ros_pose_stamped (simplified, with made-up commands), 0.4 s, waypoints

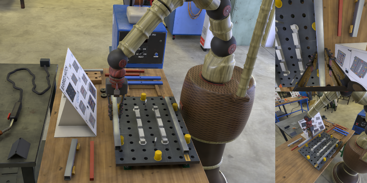R 597 267 124, 0 -3 -100, 100 -2 0, 24. Base. Camera 694 1383 933, -14 -84 -52, -99 12 7
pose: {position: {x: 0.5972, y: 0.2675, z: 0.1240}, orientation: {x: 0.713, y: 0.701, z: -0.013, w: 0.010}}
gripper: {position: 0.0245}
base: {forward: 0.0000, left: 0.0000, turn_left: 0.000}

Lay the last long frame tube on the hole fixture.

pose: {position: {x: 0.5557, y: 0.2505, z: 0.1217}, orientation: {x: 0.718, y: 0.695, z: -0.028, w: 0.021}}
gripper: {position: 0.0000}
base: {forward: -0.0001, left: 0.0000, turn_left: 0.000}
